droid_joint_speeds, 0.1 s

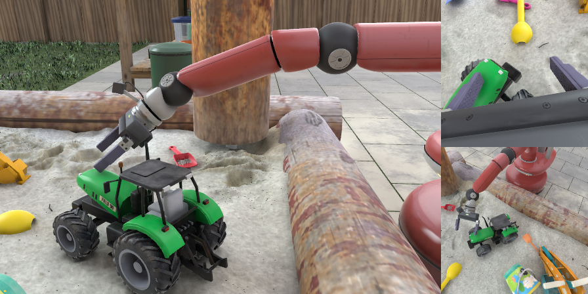R joints -1 83 -18 30 64 28 121, 936 11 171, 74 23 -63, 30 -95 0, 110. Torso joints 82. Camera 610 831 514, 7 -93 -36, -100 -7 0

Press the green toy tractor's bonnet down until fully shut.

[0.04, 0.28, -0.08, -0.37, -0.07, 0.03, 0.19, 0.00, 0.000]
